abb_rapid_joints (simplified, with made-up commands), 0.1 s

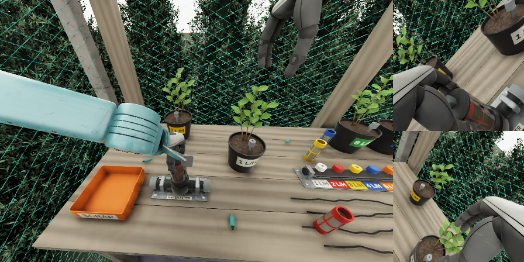R joints 141 44 -74 102 96 -102 54, 471 -186 427, 0 0 -100, 99 13 0, 58, tips 15 11 125, 21 83 126, 4 84 125. L joints 133 24 -111 124 70 -64 91, 470 31 158, -1 0 -100, -96 29 1, 46, tips 15 -16 124, 21 -78 125, 4 -77 125. Torso joints 195. Base. Camera 203 -7 480, 79 -7 -61, -9 -100 0
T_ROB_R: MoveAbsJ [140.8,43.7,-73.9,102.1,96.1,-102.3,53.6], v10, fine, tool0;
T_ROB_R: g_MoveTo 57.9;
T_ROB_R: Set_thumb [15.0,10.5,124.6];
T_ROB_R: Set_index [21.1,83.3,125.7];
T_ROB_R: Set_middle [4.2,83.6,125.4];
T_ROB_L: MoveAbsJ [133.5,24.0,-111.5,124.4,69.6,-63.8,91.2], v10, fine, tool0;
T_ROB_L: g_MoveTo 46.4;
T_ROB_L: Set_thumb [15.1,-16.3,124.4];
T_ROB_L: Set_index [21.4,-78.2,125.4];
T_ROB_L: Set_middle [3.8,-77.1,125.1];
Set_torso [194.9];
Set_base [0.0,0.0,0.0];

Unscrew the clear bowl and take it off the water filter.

T_ROB_R: MoveAbsJ [140.5,43.7,-74.0,102.1,95.9,-102.0,53.6], v20, fine, tool0;
T_ROB_R: g_MoveTo 58.1;
T_ROB_R: Set_thumb [15.2,10.2,124.6];
T_ROB_R: Set_index [21.0,83.5,125.7];
T_ROB_R: Set_middle [4.1,83.4,125.3];
T_ROB_L: MoveAbsJ [134.4,12.8,-111.0,118.5,77.0,-80.5,118.7], v500, fine, tool0;
T_ROB_L: g_MoveTo 31.4;
T_ROB_L: Set_thumb [17.5,-47.4,116.4];
T_ROB_L: Set_index [20.4,-59.6,121.7];
T_ROB_L: Set_middle [4.4,-67.0,122.6];
Set_torso [195.9];
Set_base [0.1,0.0,0.0];
